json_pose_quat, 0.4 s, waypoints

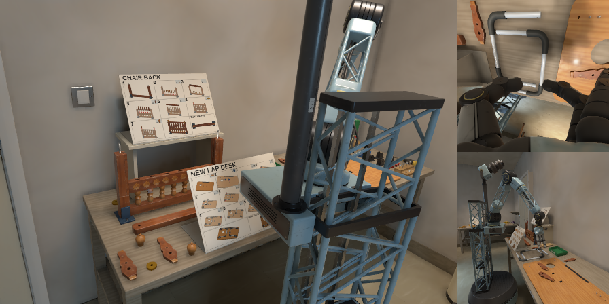R 523 -322 928, -3 26 -97, 18 -95 -26, 36, tips 0 -31 158, 30 125 157, 0 28 160, -30 123 159. Base. Camera -628 640 1469, 85 -38 -35, -39 -92 6
{"arm": {"position": [0.523, -0.322, 0.928], "rotation": [0.132, -0.987, -0.090, 0.002], "gripper": 0.036, "thumb": [0.000, -0.031, 0.158], "index": [0.030, 0.125, 0.157], "middle": [0.000, 0.028, 0.160], "ring": [-0.030, 0.123, 0.159]}, "base": [0.000, 0.000, 0.000]}

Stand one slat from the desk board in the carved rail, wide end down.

{"arm": {"position": [0.525, -0.461, 0.876], "rotation": [0.122, -0.981, 0.140, 0.059], "index": [0.030, 0.124, 0.157], "ring": [-0.030, 0.125, 0.156]}}
